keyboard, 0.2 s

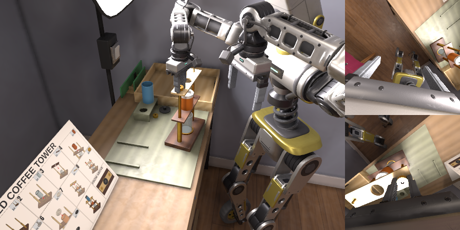R 24 558 916, 0 100 0, -58 0 -81, 27. L 190 417 645, 0 100 0, -37 0 93, 110. Base. Camera 1664, 0 60 80, 100 1 0

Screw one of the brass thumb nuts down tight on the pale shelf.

R> e25 x27
